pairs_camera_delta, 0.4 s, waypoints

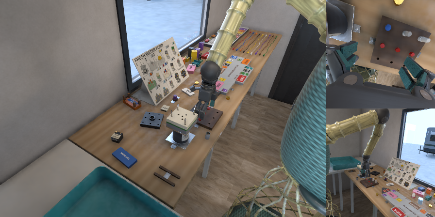R 210 14 1035, 1 78 62, 56 -52 65, 112. Base. Camera 744, 0 -78 -63

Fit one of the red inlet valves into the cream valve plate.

position x=+0 y=+4 z=+5 rotation rx=+0.0 ry=-0.1 rz=+0.1 grip=-40
